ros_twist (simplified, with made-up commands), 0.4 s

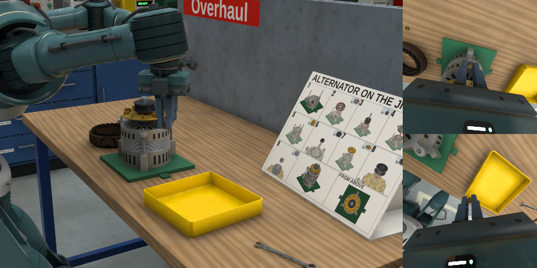R 355 -198 186, 0 0 -100, 79 -62 0, 9. L 469 29 132, -1 0 -100, 10 -99 0, 14. Base. Camera -105 -1289 547, 43 85 -31, 89 -45 1

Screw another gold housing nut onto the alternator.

right_twist: {linear: {x: 0.000, y: 0.000, z: 0.000}, angular: {x: 0.00, y: 0.00, z: 0.00}}
right_gripper: {position: 0.000}
left_twist: {linear: {x: 0.000, y: 0.000, z: 0.000}, angular: {x: 0.00, y: -0.02, z: 2.01}}
left_gripper: {position: 0.014}
cmd_vel: {linear: {x: 0.000, y: 0.000}, angular: {z: 0.000}}
